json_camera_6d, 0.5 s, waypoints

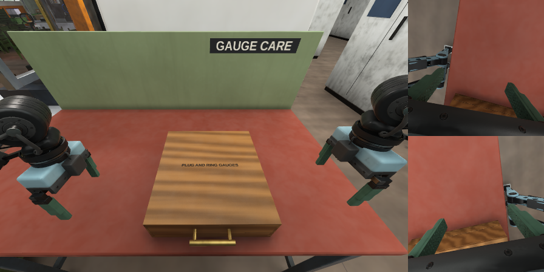R 330 106 376, 0 79 61, 1 61 -79, 107. L -312 141 383, 1 81 59, -2 -59 81, 108. Base. Head 0 41. Camera 518, 0 -75 -66
{"right": {"position": [0.330, 0.106, 0.376], "rotation": [1.000, -0.012, 0.007, 0.013, 0.612, -0.790], "gripper": 0.107}, "left": {"position": [-0.312, 0.141, 0.383], "rotation": [-1.000, 0.022, -0.009, -0.020, -0.588, 0.808], "gripper": 0.108}, "base": [0.000, 0.000, 0.000], "head": [-0.001, 0.720]}

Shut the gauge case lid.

{"done": true}
